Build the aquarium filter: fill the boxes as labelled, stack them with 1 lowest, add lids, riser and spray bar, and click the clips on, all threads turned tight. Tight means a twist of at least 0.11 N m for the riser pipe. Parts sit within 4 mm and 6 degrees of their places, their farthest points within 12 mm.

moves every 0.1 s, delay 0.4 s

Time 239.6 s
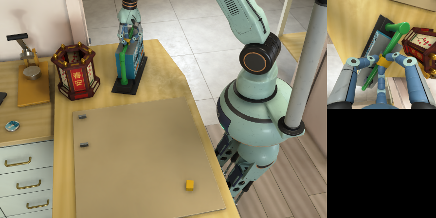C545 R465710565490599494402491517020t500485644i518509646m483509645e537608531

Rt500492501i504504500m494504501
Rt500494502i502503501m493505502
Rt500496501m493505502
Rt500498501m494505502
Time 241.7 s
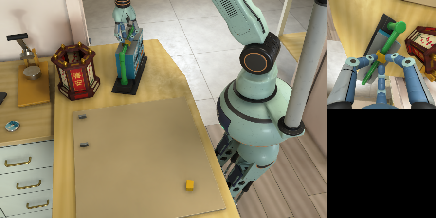C545 R462708565500600499401500517022t500482646i515509647m482511647e533611530

Rm505497500
Ri498499499m501500499
Rt500505498i494497497m506497497
R500501500t500501500i500500499m502499500
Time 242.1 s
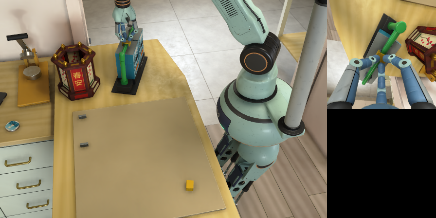C545 R463708565500600500401500517010t500488646i510506647m486508647e533611530

R500503500i501501501
R500506500t500499501
R500508500
R500510500
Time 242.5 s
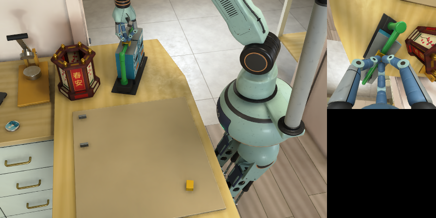C545 R463708565500600500401500517003t500491646i507504646m490506646e533611530

R500513500t500499500i501500500
R500517500
R500519500
R500520500t500498501
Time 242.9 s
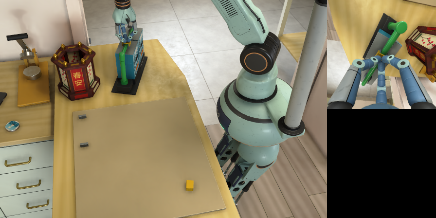C545 R463709565500600500401500517002t500491647i508505646m492505646e533611530

Rt500504498i495497497m506497497
Rt500508496i489493493m511493493
Rt500511495i486491491m515491491
Rm513492492
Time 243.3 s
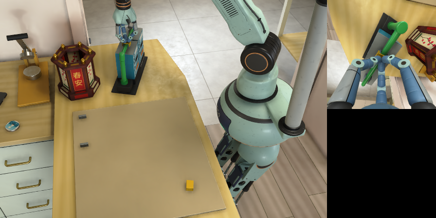C545 R463709565499600500401499517002t500491646i508505646m492505646e533611530

R497517501t500507498i490493495m510493495
R497514501t500505498i492495496m508495496
R497510501t500504499i493496497m507495497
R498504501i494496497m506496497
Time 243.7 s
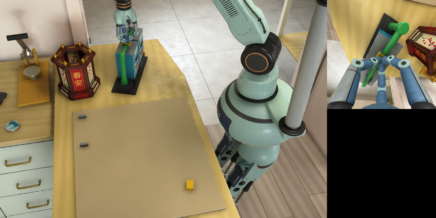C545 R463710565500600500401500517000t500493643i506504644m494504644e533611530

R498499501t500503500i495497498m505497498
R498496501
R499495500501501500500t500502499i496498498m504498498
R500497500502504500500t500494500i504502500m496502500
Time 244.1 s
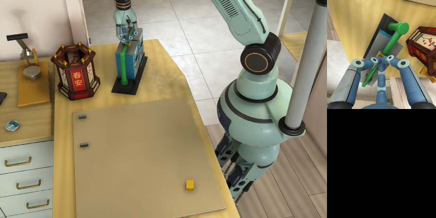C545 R463710565500600500401500517000t500493644i506503644m494503644e533611530

R501499501503507500500t500482501i515509501m485509501
R500500501504510500500t500478501i520512501m480512501
R500500501505512500500t500483501
R500500502506513500500i510506501m490506501
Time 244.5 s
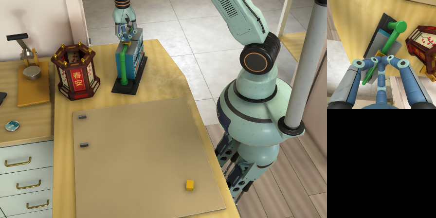C545 R463708565501600501402500518000t500492645i507504645m493504645e533611530

R500500502506513500500
R501500501506513501500
R501500501506514501500
R500501502506513501500
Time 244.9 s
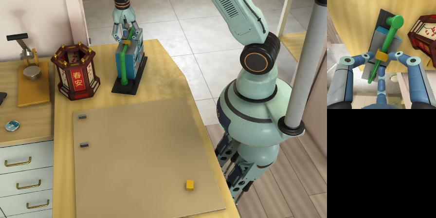C545 R463708566501600507406499534042t500470647i525514646m475514646e533610528

R500501502505512501500
R500500501504509501500
R500501501503506501500
R500505500
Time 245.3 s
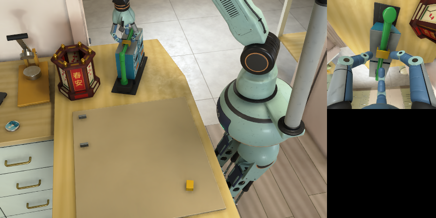C545 R463708567502599515415494552046t500469647i527516647m473516647e534610526

R500508500
R500510500
R501511500
R501509500
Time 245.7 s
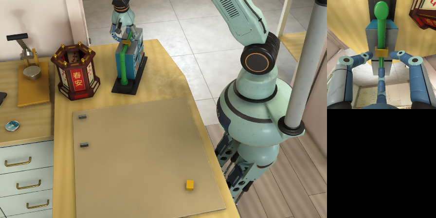C545 R463708568503598520422490562047t500469647i527516647m473516647e533610525

R500507500t500505500i496497500m504497500
R500507500m504498500
R500507500t500505500i496497500m508496501
Rt500505500i495498500m503498501
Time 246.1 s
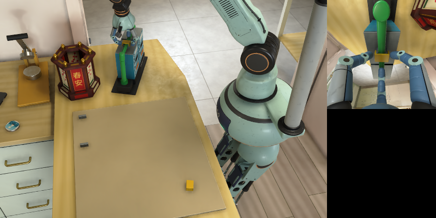C545 R463712568503598520422490562047t500469647i527516647m473516646e532611526

R500507499t500501500i499500500m503498501
R500508499m504498501
Rm504498500
hold
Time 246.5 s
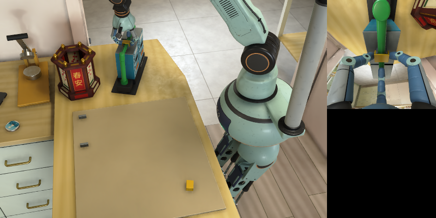C545 R463712568503598522422488562040t500473647i524514647m474515646e532611526

hold
R500508500497500499500
hold
R500507500497500500500t500503499i496497499m502499500
R500507500495500500500t500507498i492495497m506497499
R500507500492500500500
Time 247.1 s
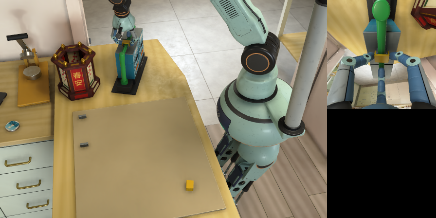C545 R463712568503597522422488561040t500474647i523514647m473515646e532611525

R500507500490500501500
R500507501489500502500t500505498
R500507500488500501500
R500507500489500501500
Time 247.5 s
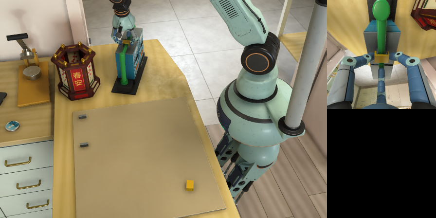C545 R463712568503598519422490562038t500475647i522514647m473515645e532611526

R500508499491500501500
hold
R500509498495500499500
R500509497496500499500
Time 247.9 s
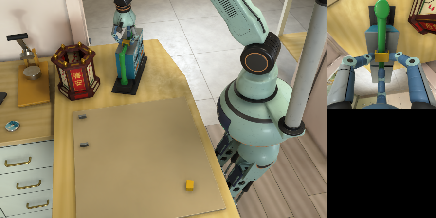C545 R463712569501600507422496562037t500475647i522514647m474515644e532612529

R500509497
hold
hold
R500507498t500504499i496495498m500500502
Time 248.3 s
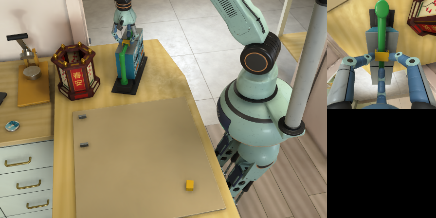C545 R463712569500600502422499563037t500475647i521514647m475515643e532612531

R500506499t500501499i499498499m498501501
R500504499t500499500i501500500m496502501
R500502499t500497500i503501500m493504502
R500498500t500497500i503501500
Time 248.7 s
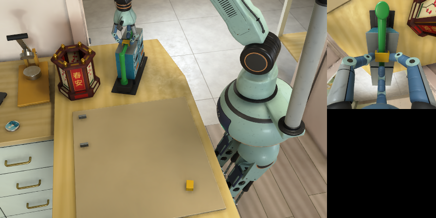C545 R463712568500600502422499563031t500476646i521515646m482511641e532612531

R500494500
R500491500
R500492500t500497500i502500500m498501502
R500495500i503500500m499500503
